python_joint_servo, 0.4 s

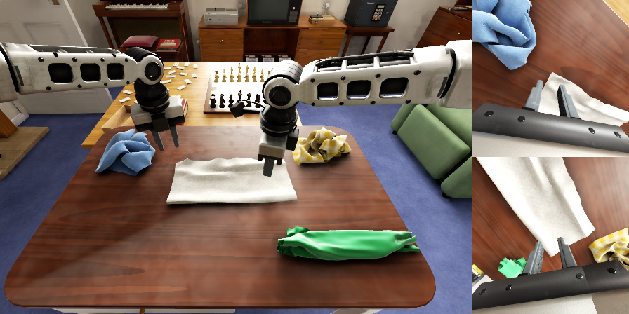R joints 96 25 -107 95 91 -74 -6, 461 -78 895, 6 0 -100, 97 -25 6, 29. L joints 96 28 -113 71 102 -72 60, 548 181 885, 2 -1 -100, 34 -94 1, 29. Torso joints 398. Base. Head 0 46. Camera 121 0 1272, 70 0 -72, 0 -100 0
right.servo_j([1.682, 0.435, -1.872, 1.655, 1.595, -1.284, -0.107])
right.gripper.move(0.029)
left.servo_j([1.680, 0.490, -1.972, 1.242, 1.779, -1.257, 1.047])
left.gripper.move(0.029)
torso.move(0.398)
base.move(0.000, 0.000, 0.000)
head.move(0.000, 0.799)

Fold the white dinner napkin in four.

right.servo_j([1.693, 0.351, -1.865, 1.719, 1.537, -1.282, 0.279])
left.servo_j([1.674, 0.483, -1.954, 1.215, 1.787, -1.293, 0.426])
torso.move(0.395)
